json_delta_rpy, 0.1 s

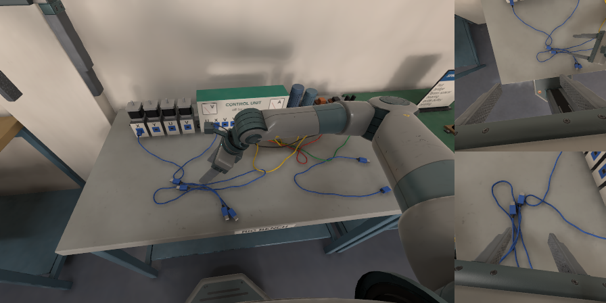R 506 15 71, 17 46 -87, 94 -35 0, 80. L 455 257 423, 0 0 -100, 0 -100 0, 128. Base. Camera 133 -8 591, 65 -8 -75, -12 -99 0

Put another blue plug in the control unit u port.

{"right": {"position": {"x": 0.0, "y": -1.6, "z": 0.0}}, "left": {"position": {"x": 0.0, "y": -2.1, "z": 0.4}}, "base": {"forward": 0.0, "left": 4.4, "turn_left": 0.0}}
